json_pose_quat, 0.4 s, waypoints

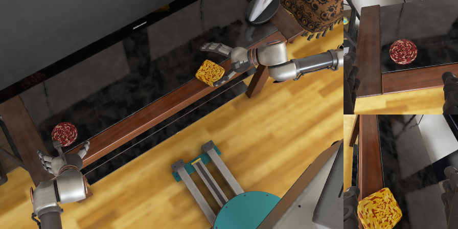R 598 -251 773, 67 55 -50, 71 -29 64, 126, tips 0 -75 145, 23 74 147, 0 74 147, -23 74 147. L 725 341 789, 70 -20 -69, -39 -91 -13, 126, tips 0 76 145, 23 -74 147, 0 -74 147, -23 -74 147. Base. Camera 259 308 1891, 26 -26 -93, -71 -70 0
{"right": {"position": [0.598, -0.251, 0.773], "rotation": [0.037, 0.628, 0.596, 0.499], "gripper": 0.126, "thumb": [0.000, -0.075, 0.145], "index": [0.023, 0.074, 0.147], "middle": [0.000, 0.074, 0.147], "ring": [-0.023, 0.074, 0.147]}, "left": {"position": [0.725, 0.341, 0.789], "rotation": [0.019, 0.896, -0.209, 0.392], "gripper": 0.126, "thumb": [0.000, 0.076, 0.145], "index": [0.023, -0.074, 0.147], "middle": [0.000, -0.074, 0.147], "ring": [-0.023, -0.074, 0.147]}, "base": [0.000, 0.000, 0.000]}

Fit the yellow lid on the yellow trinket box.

{"right": {"position": [0.590, -0.262, 0.755], "rotation": [0.016, 0.720, 0.400, 0.567]}, "left": {"position": [0.754, 0.338, 0.757], "rotation": [0.039, 0.836, -0.230, 0.496]}}
